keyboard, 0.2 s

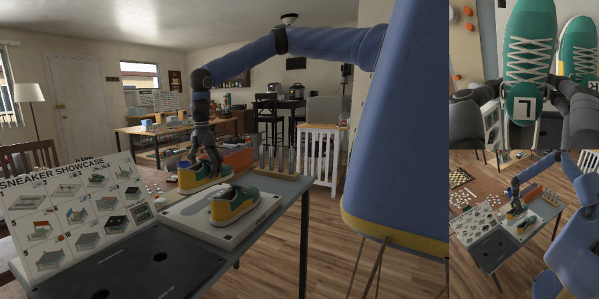R -95 309 945, 0 100 0, 80 0 -61, 70, tips 0 -45 176, 15 49 178, -15 46 178. Base. Camera 476, -1 23 97, 100 4 0

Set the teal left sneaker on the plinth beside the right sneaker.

> a2 f32 s2 x15
